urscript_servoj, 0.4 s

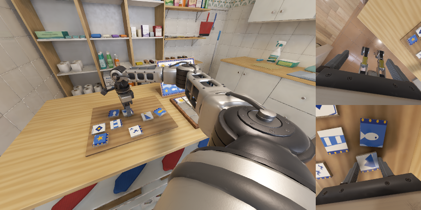R joints 87 52 -90 81 -91 88 -38, 509 -322 23, 0 0 -100, 92 -39 0, 54. L joints 129 39 -99 104 -57 98 -115, 377 145 246, 0 0 -100, 0 -100 0, 110. Torso joints 380. Base. Head -52 36. Camera 94 -69 390, 50 -64 -58, -78 -62 0
servoj([1.5239, 0.9074, -1.5727, 1.4162, -1.5961, 1.5327, -0.6579]) # right
rq_move(130) # right
servoj([2.2431, 0.6844, -1.7228, 1.8204, -1.0014, 1.7139, -2.0032]) # left
rq_move(0) # left
set_torso([0.380])
set_base([0.000, 0.000, 0.0000])
set_head([-0.9024, 0.6212])

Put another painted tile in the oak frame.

servoj([1.5476, 0.9233, -1.5611, 1.4344, -1.5855, 1.5604, -0.6260]) # right
rq_move(151) # right
